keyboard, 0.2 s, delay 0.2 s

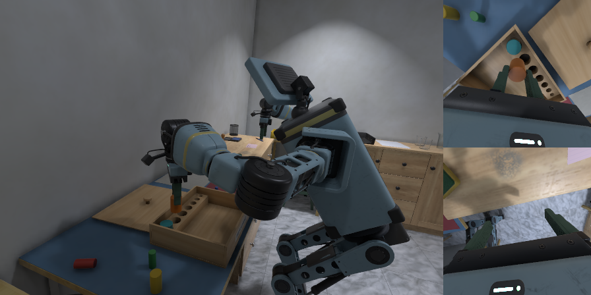R 286 272 1412, 0 100 0, 34 0 94, 110. L -122 327 620, 0 100 0, -31 0 95, 34. Base. Camera 462, 1 25 97, 100 -5 0

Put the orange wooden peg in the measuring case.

L> f16 w3 x7
